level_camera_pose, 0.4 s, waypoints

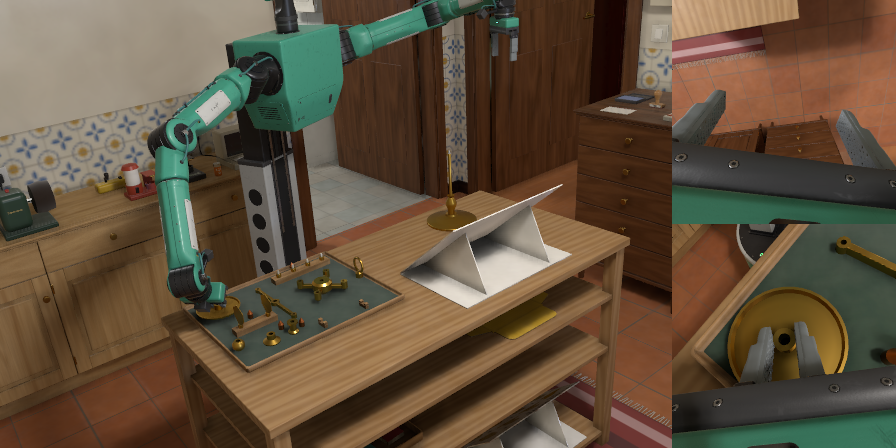R -409 867 1540, 12 71 69, 99 0 -17, 21. L 521 418 2246, 0 100 1, -28 -1 96, 110. Base. Camera 902, -4 40 92, 99 10 0
R398717635512571569599500483021 L630604812500600501472499596110 B500500500

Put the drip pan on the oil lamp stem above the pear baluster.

R408697642512571569599499483000 L630604812500600500472499596110
